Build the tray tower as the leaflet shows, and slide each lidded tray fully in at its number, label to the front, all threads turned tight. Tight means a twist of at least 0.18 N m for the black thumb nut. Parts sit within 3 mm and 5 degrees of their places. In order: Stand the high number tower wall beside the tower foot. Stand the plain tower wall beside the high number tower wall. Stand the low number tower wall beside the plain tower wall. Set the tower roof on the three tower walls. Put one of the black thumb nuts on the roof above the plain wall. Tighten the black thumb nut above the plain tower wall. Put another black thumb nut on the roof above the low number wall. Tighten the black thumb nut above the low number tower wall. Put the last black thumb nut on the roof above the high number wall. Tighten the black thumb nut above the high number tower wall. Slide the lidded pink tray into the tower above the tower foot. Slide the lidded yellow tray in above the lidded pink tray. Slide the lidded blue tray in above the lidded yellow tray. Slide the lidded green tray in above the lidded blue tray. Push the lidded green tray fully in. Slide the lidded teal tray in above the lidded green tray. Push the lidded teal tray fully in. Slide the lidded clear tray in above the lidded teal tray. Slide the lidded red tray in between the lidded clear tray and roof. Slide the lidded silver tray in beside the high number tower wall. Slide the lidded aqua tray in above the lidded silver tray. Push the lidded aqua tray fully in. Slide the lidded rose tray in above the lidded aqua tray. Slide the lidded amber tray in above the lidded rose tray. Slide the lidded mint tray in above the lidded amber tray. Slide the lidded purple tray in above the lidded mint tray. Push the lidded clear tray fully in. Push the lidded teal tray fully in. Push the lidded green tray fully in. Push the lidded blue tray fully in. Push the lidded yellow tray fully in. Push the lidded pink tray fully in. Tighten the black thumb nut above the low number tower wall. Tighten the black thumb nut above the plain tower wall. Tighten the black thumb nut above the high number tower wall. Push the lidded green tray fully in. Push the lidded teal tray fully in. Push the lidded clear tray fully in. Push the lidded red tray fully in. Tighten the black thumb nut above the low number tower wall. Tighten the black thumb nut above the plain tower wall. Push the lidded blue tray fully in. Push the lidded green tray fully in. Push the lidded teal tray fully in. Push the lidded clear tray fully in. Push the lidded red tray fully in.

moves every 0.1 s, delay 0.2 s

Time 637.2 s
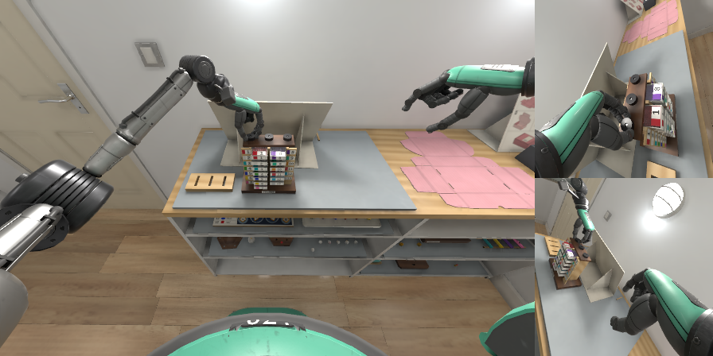C548 R584553344478594526440466572035t515512624i515581625m507544574r490540566l479539560e625519233 L485580369500600500417500444018t516470624i523437626m506438625r491460563l479461557e416560295 E500545

Lt500478493i498512496m500508497r500500497l500500498
Lt500476491i498513495m500509496l500500498
L500499499500511501500t501473490i498514495m500511495r500500497l500499498
L499500500500532501500l500499498
L500499500500535500500t500474490r500499498l500499498
L501499500500520499500t496475491m500510496l500499498
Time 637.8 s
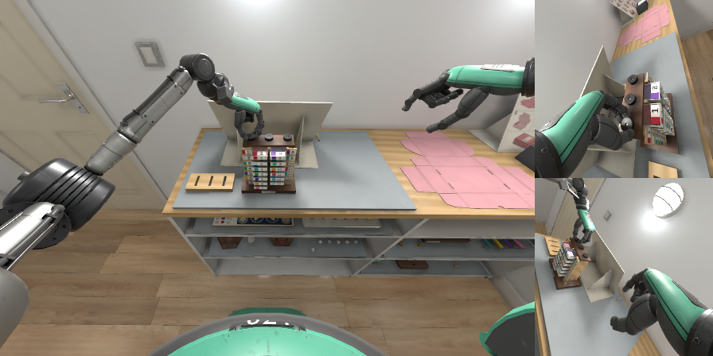C548 R584553344478594526440466572035t515512624i515581625m507544574r490540566l479539560e625519233 L485580369499600500411499455017t518470624i524437625m506439625r491460559l479460553e417560295 E500545

L500499499
Lt491475491i498515495m500507497r499499499
hold
Lt490475490r499499499
L501499500500504500500
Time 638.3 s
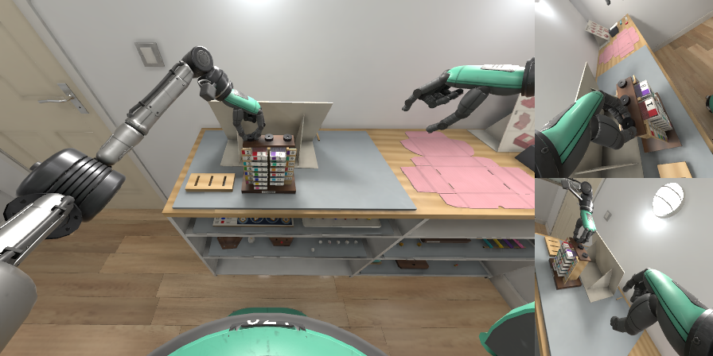C548 R584553344478594526440466572035t515512624i515581625m507544574r490540566l479539560e625519233 L484580369500600500402500479016t523469624i524437626m506440625r490459557l478458551e421557298 E500545

L500499500500522501500t489476490m500508496r500498499
L500499499500538501500
L501499499500529500500
L500499499500512500500t487477490i497516494
hold
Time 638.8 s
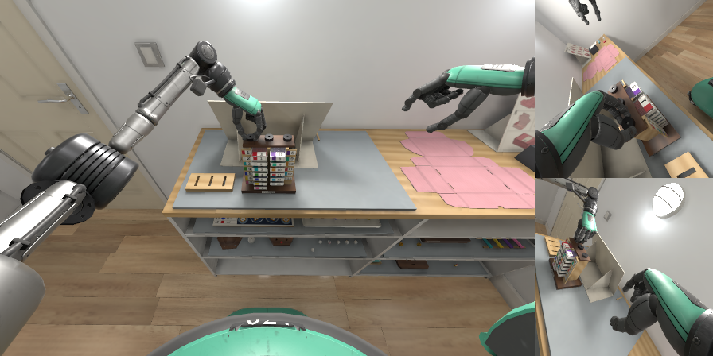C548 R584553344478594526440466572035t515512624i515581625m507544574r490540566l479539560e625519233 L484580369500600500401500513015t523469624i525436626m505441624r490457556l478458551e428552301 E500545

hold
Lt485476490m501507497
hold
L500499500500504500500
L500499499500509500500
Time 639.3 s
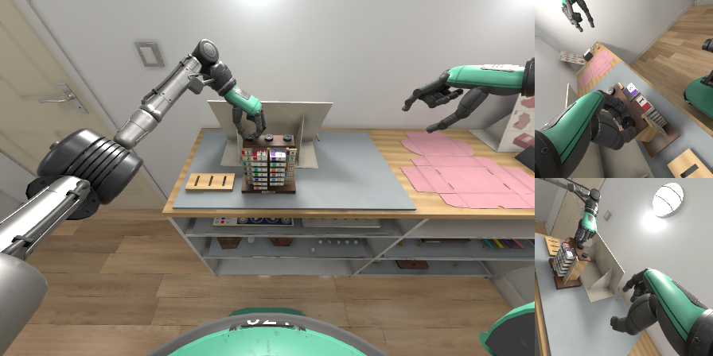C548 R584553344478594526440466572035t515512624i515581625m507544574r490540566l479539560e625519233 L484580369500600500401500517016t521469624i525436626m505441624r490457556l478458551e431550302 E500545

L500499499500510500500
hold
L500499499500503500500
hold
hold
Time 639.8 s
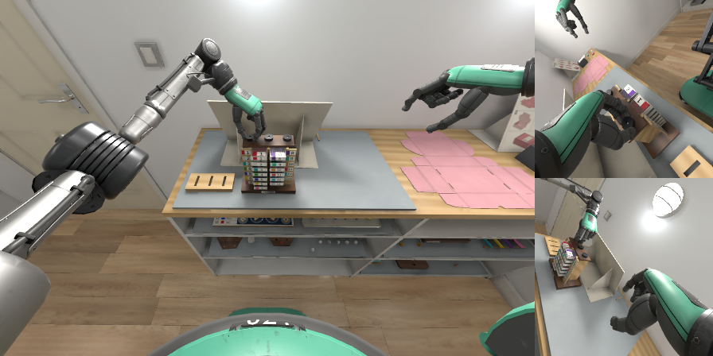C548 R584553344478594526440466572035t515512624i515581625m507544574r490540566l479539560e625519233 L484580369500600500403500525016t521469624i525436626m505440625r490457556l478458551e434548303 E500545

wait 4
Lt494488497i499509498m501503499
Lt500501500i500501500m500501500
Li500499500m500499500
Lt499501500i500498500m500498500
Lt498501500i500498500m500497500
Lt498502500i500498500m500496500
Lt496508500i499493499m500489500r500502504l500500502
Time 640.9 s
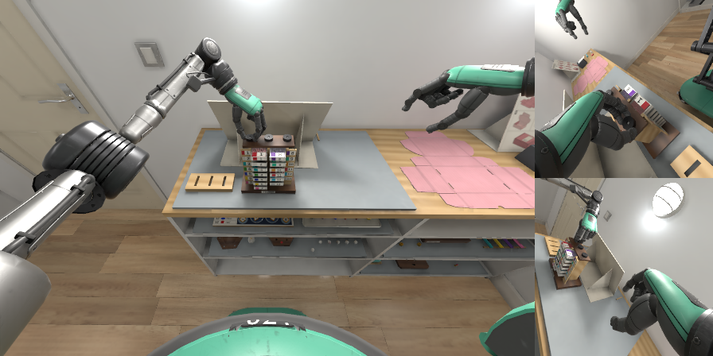C548 R584553344478594526440466572035t515512624i515581625m507544574r490540566l479539560e625519233 L484580369500600500404500526020t522471624i525433626m505440625r490457556l478458551e434548303 E500545

Lt495508500i499495499m501488500r500501503l500501503
Lt496505500r500502507l501502506
Lt497501500m501497500r500500504
L500497499t498501500r500500504l500500503
L500491499r500500502l500500502
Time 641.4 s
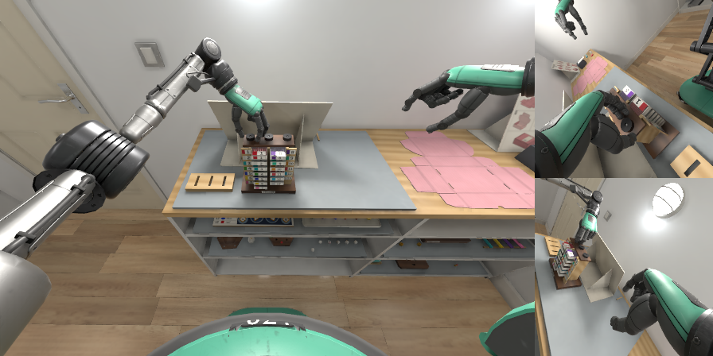C548 R584553344478594526440466572035t515512624i515581625m507544574r490540566l479539560e625519233 L484580369500600500404500527037t517479624i524427625m506427625r490458560l478460554e434548303 E500545

L501487500500496500500i500499500r500500502l500500502
L503487500500490500500l501501502
L506490500500482500500r500501501e482506495
L509495500500474500500r500501501
L511499499500470500500
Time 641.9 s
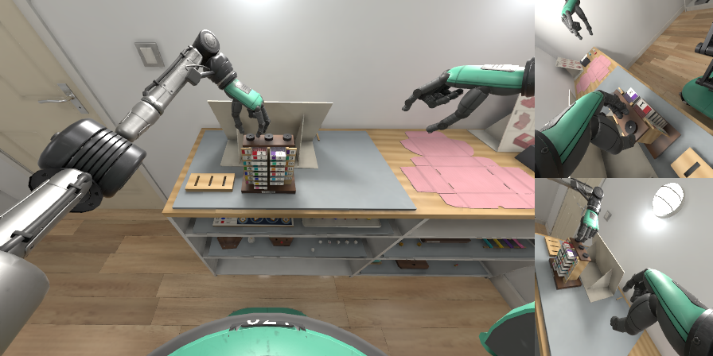C548 R584553344478594526440466572035t515512624i515581625m507544574r490540566l479539560e625519233 L485576369500600500402500520038t515480624i524427625m506426625r490459564l479461559e433548303 E500545

L511500499500469500500
L511500499500468500500r500500501
L512500500501468499500
L512499500501468499500
L512499500500468500500
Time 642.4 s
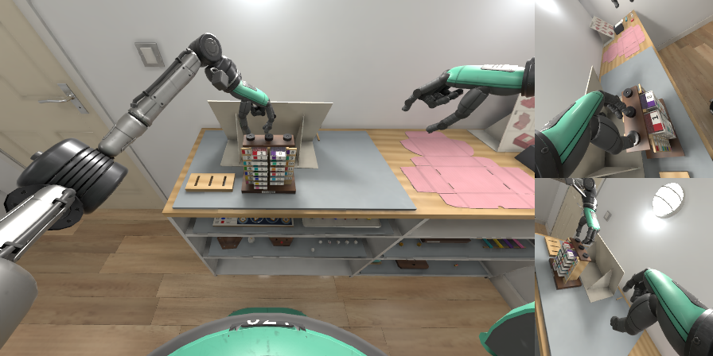C548 R584553344478594526440466572035t515512624i515581625m507544574r490540566l479539560e625519233 L491575369499600500406499467038t515480624i524426625m506426625r490459566l479461559e423554299 E500545

L512500499500469500500
L512500499500469499500
L509503500500474499500
L506509500500484500500
L503512500500492500500
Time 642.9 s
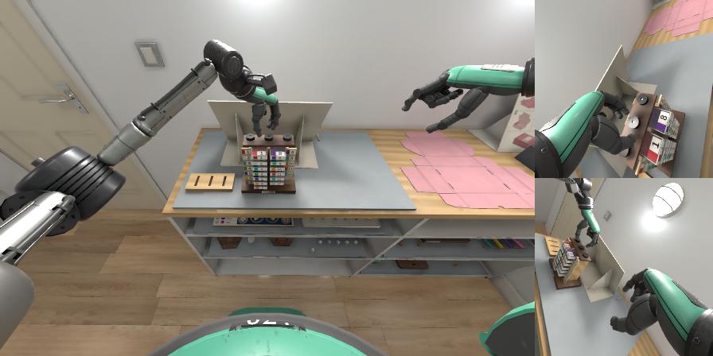C548 R584553344478594526440466572035t515512624i515581625m507544574r490540566l479539560e625519233 L497575369500600500439500420038t515480624i524426625m506426625r490459566l479461559e422556299 E500545

L501512500
L500508500
hold
hold
hold
